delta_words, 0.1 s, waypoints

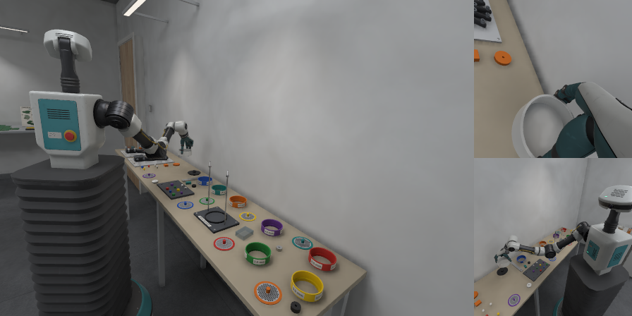R -356 416 1646, 0 100 0, 20 0 98, 96, tips 15 -11 123, 24 101 124, 6 101 126, -11 42 56, -22 42 51. Base. Camera 609, 2 26 97, 100 -7 0

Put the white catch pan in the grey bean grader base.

R right 2 up 1 near 2 tipaway 0 close 12t501528504i499483503m500487501r500500500l500500500 B471492427
